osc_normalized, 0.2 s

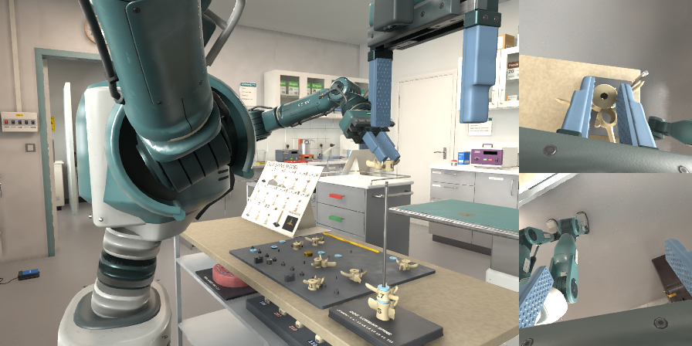R 257 -384 1255, 0 0 -100, 0 -100 0, 110. L 495 -30 1192, 8 -70 -71, -99 -12 0, 23. Base. Camera -1 -672 1233, 31 95 -10, 95 -31 -1

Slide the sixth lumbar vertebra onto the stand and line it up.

[0.000, 0.000, 0.000, 0.000, 0.000, 0.000, -1.00, -0.127, -0.077, 0.005, 0.000, -0.001, -0.213, 0.64, 0.000, 0.000, 0.000]
